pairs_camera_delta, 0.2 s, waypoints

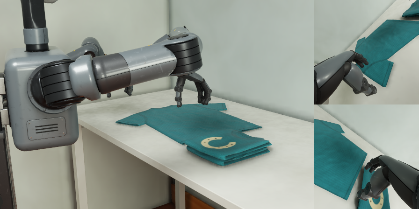R 118 -11 1458, 3 97 25, 91 -13 39, 71, tips 17 4 124, 28 90 125, 6 92 125, -16 90 121. L -158 -49 1727, 3 97 25, -91 13 -39, 72, tips 17 -3 124, 28 -90 125, 6 -93 125, -16 -90 121. Base. Camera 507, -3 -97 -25

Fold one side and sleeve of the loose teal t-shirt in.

R: position x=-5 y=+34 z=+12 rotation rx=+0.0 ry=-1.0 rz=-0.2 grip=-8 thumb thumb_x=+0 thumb_y=+3 thumb_z=+0 index index_x=+0 index_y=-4 index_z=+0 middle middle_x=+0 middle_y=-5 middle_z=+0 ring ring_x=+0 ring_y=-4 ring_z=+0 | L: position x=+13 y=+28 z=+3 rotation rx=+0.4 ry=-0.9 rz=-0.5 grip=-7 thumb thumb_x=+0 thumb_y=-4 thumb_z=+0 index index_x=+0 index_y=+4 index_z=+0 middle middle_x=+0 middle_y=+5 middle_z=+0 ring ring_x=+0 ring_y=+4 ring_z=+0
